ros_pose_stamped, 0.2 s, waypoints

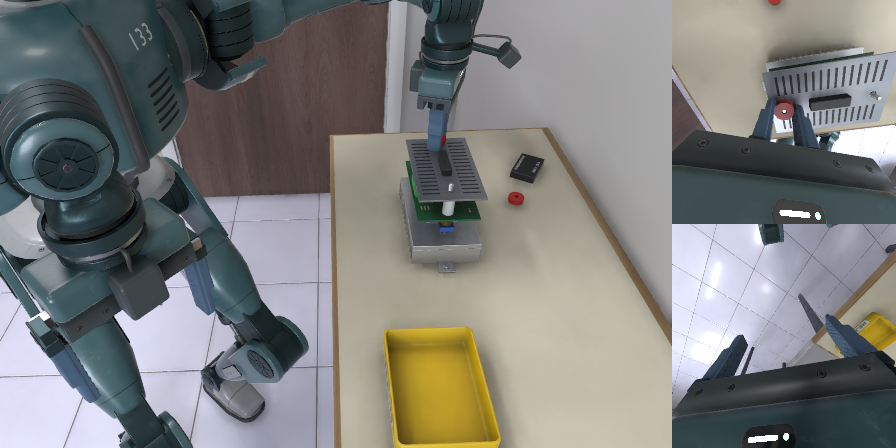R 391 -144 946, 0 0 -100, 0 100 0, 110. L 353 376 890, 1 0 -100, 36 -93 0, 25. Base. Camera 710 -232 1325, -52 54 -66, 74 67 -3
right_pose: {position: {x: 0.3906, y: -0.1442, z: 0.9459}, orientation: {x: 0.000, y: 1.000, z: 0.002, w: 0.000}}
right_gripper: {position: 0.1100}
left_pose: {position: {x: 0.3532, y: 0.3759, z: 0.8904}, orientation: {x: 0.983, y: 0.183, z: 0.005, w: 0.000}}
left_gripper: {position: 0.0249}
base: {forward: 0.0000, left: 0.0000, turn_left: 0.000}

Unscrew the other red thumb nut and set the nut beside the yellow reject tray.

left_pose: {position: {x: 0.3532, y: 0.3759, z: 0.8896}, orientation: {x: 0.908, y: 0.420, z: 0.003, w: 0.003}}
left_gripper: {position: 0.0169}
base: {forward: -0.0004, left: 0.0001, turn_left: 0.000}
